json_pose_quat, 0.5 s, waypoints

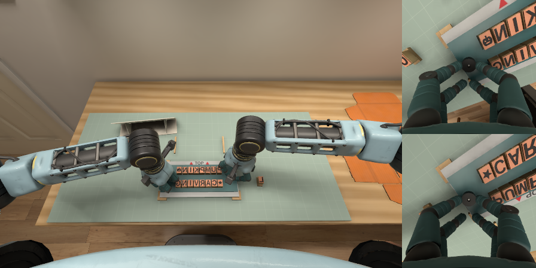R 353 -111 845, 0 0 -100, 49 87 0, 20, tips 18 -18 131, 19 18 131, -19 13 130, -19 -13 130. L 318 122 845, 0 0 -100, -49 -87 0, 20, tips 19 17 130, 19 -18 131, -19 -11 129, -19 8 128. Base. Head 0 57. Camera 123 0 1431, 54 0 -84, 0 -100 0
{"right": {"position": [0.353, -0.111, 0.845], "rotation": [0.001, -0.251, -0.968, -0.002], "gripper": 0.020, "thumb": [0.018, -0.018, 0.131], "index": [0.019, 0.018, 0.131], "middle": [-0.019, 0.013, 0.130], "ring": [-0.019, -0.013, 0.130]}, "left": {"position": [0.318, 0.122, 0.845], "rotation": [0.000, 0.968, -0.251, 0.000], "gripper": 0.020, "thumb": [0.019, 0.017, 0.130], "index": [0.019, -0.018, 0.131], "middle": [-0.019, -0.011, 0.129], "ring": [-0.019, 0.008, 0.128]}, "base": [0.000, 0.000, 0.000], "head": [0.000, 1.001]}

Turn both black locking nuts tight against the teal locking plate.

{"right": {"position": [0.335, -0.121, 0.846], "rotation": [0.000, -0.743, -0.670, -0.001], "gripper": 0.004, "thumb": [0.018, -0.006, 0.127], "index": [0.019, 0.002, 0.125], "middle": [-0.019, 0.001, 0.125], "ring": [-0.019, -0.001, 0.125]}, "left": {"position": [0.337, 0.132, 0.846], "rotation": [0.001, 0.668, -0.744, -0.001], "gripper": 0.004, "thumb": [0.019, 0.006, 0.127], "index": [0.019, -0.001, 0.125], "middle": [-0.019, -0.003, 0.125], "ring": [-0.019, -0.001, 0.125]}}
